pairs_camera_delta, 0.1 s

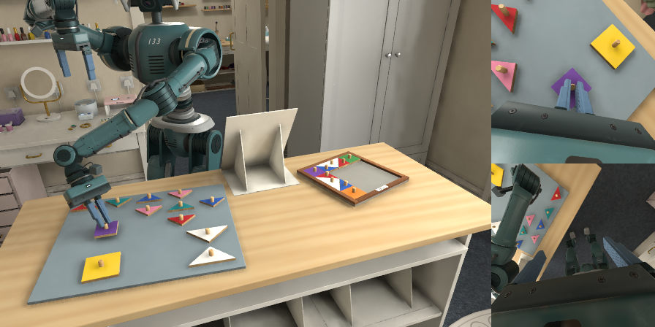R -511 -274 1057, 4 89 45, -86 -20 47, 110. L -399 164 971, 47 88 2, -65 36 -67, 11. Base. Camera 613, -4 -89 -45

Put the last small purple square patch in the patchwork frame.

R: position x=+0 y=+0 z=+0 | L: position x=-1 y=-19 z=-9 rotation rx=-0.1 ry=+0.0 rz=+0.1 grip=-10 | base forward=+0 left=+0 turn_left=+0.0
